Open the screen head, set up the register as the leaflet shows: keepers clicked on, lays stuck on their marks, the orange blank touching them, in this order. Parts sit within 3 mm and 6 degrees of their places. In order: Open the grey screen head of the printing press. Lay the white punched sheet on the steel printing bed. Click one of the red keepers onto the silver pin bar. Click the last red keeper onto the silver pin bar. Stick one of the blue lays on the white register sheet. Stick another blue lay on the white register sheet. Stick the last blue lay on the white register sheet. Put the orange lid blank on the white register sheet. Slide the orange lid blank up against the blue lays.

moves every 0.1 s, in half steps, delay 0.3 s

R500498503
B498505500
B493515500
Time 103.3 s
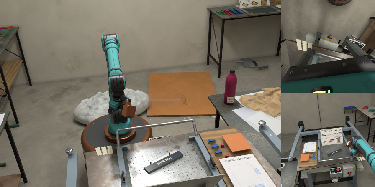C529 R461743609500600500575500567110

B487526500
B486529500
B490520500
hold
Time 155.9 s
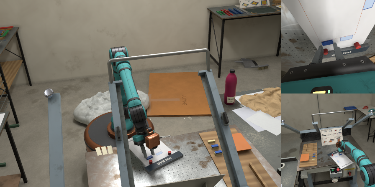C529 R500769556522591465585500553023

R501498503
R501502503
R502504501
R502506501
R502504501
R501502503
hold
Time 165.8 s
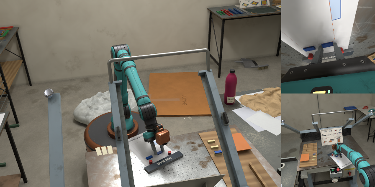C529 R513771564523590464585500553035

R501494503
R501486503
R500478504
R498478503
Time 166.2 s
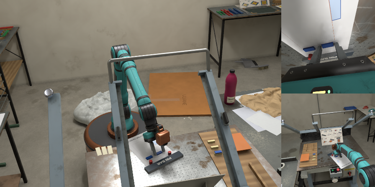C529 R513771564522591465585500553044

hold
R499490502
hold
R501496503498500499468
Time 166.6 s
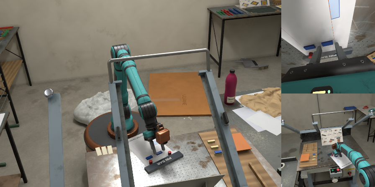C529 R513769564522591465585500553044

hold
hold
hold
hold
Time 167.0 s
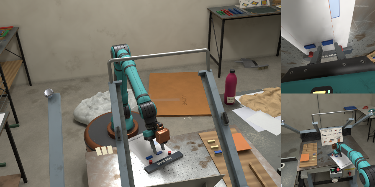C529 R513769564522591464585500553029

R501500503
R501504503
R501506503
R502506501
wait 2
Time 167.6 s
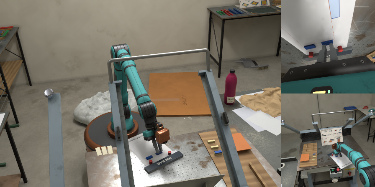C529 R513769564522591464585500553012

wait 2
R501498503
hold
R501494503
R500476504
R506454506
R527434505500504500500
R560426502500508500503
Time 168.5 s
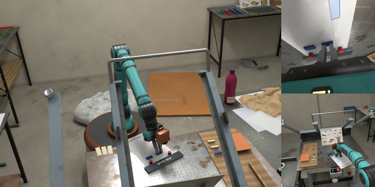C529 R513770564522591464585500553012

R600430498500514500500
R631438494500518500509
R653456495498522499500
R662474494498524499510
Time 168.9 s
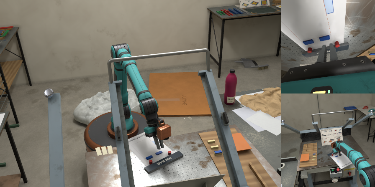C529 R516762565522591464586500551015

R668488494498526499500
R670496494498526499509
R672498493498526499500
R670500495498526499508
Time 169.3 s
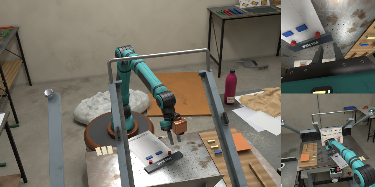C529 R538754563518591462591500541034

R662500494498524499500
R645500496498522499503
R616500496498518500500
R586498498498512500500
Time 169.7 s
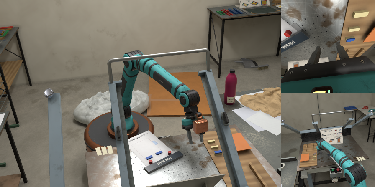C529 R565754562512590459596500528051

R551498500498508498500
hold
hold
hold
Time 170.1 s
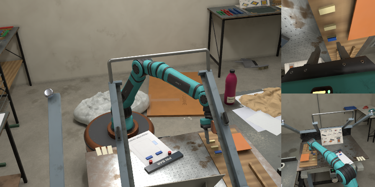C529 R587755561507590457599500517054

hold
hold
hold
hold
R498498500
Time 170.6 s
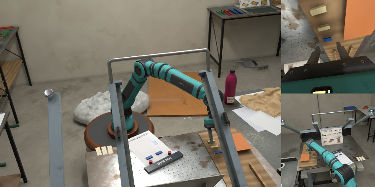C529 R589755561507590457599500516054

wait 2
R501510496
R500524488
R501542480
R502552476
R501548478
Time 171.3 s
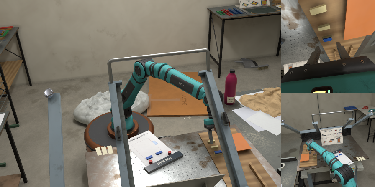C529 R589756560507590457599500516054

R501540482
R500526488
hold
hold
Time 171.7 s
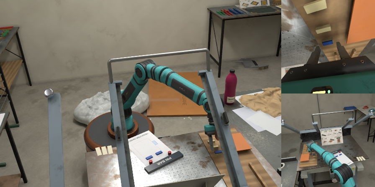C529 R589763556507590457599500515054

hold
R500496502500500502460
R500496502500500502460
R500496502500500500461
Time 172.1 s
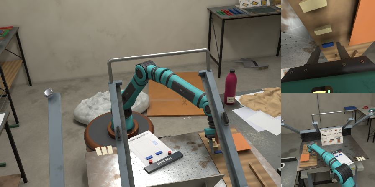C529 R589766555507590457599500515054

hold
hold
hold
R497476504500498500500
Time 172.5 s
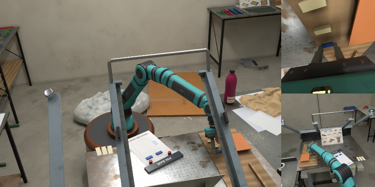C529 R589766555507590457599500515035

R493456505500494500500
R478444511500484500500
R459448517500470500500
R432460528500452500500
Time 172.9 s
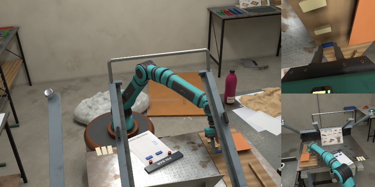C529 R589765555507590457599500516035

R411468537500436500500
R395476544500424500500
R390482548500418500500
R387490551500414500500
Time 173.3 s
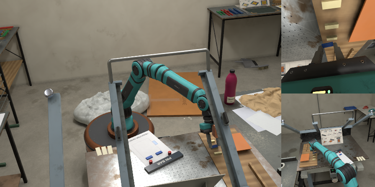C529 R582758558514590459594500533035

R386496553501412498500
R384498553501412498500
R384500553501412499500
R384500554500412500500
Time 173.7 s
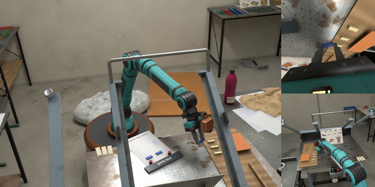C529 R565755565530590469571501570035

R382498556500412500500
R382500556500412500500
R378502556502412500500
R376512557502414502500
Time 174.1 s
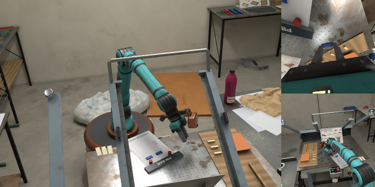C529 R544756574542590489525501597035

R375522555502416502500
R382536552502426502500
R393544546502438502500
R416544537501454503500
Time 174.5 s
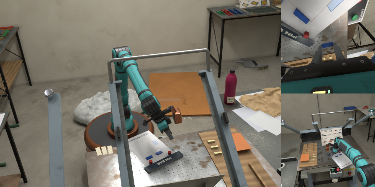C529 R528757582544590506484501599035

R438538528501466503500
R461524518
hold
hold
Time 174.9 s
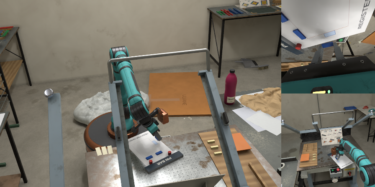C529 R512764588539590520453501588035

hold
hold
hold
hold
R501498503
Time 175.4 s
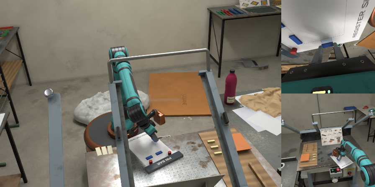C529 R508766590537590523447500585035

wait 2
R503508502
R506516501
R506522501
R503520502
R501516503
R501512503
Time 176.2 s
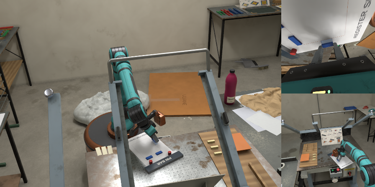C529 R509769590537590523447500585035

hold
R501502503500500500515
R501500503500500500509
hold
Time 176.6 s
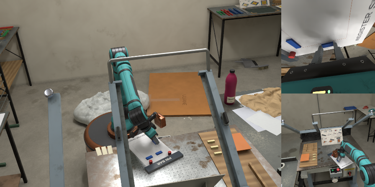C529 R509771590537590523447500585035

hold
R501496503
R501488503
R501478503
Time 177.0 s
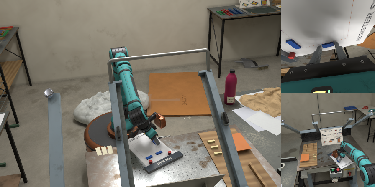C529 R509771590537590523447500585044

R499478502
hold
hold
R501496503
R501496503500500500468
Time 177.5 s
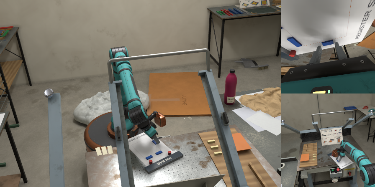C529 R509769590537590523447500585044

hold
hold
hold
hold
R501500503
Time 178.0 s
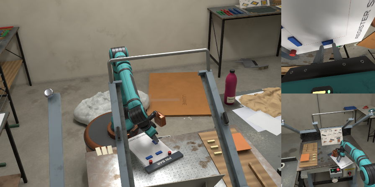C529 R509769590537590523447500585016

R501504503
R501506503
R501506503
R501504503
hold
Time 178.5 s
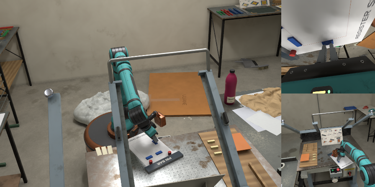C529 R509769590537590523447500585012

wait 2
R501498503
hold
R501494503
R501476503
R504454500497500501500
R527438502491504499500
R557436507483508501500
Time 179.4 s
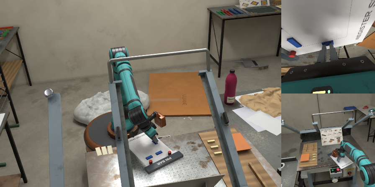C529 R509769590537590523447500585012

R599438511473514502500
R631444516464520502503
R655454516455524502500
R669462517447528501504
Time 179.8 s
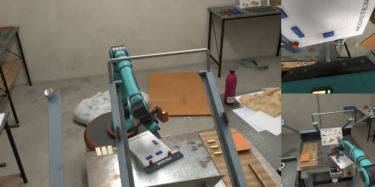C529 R516760590537592515450506586012

R675474517442530500500
R678482517438532500503
R678488517437532499500
R678488518436532499503
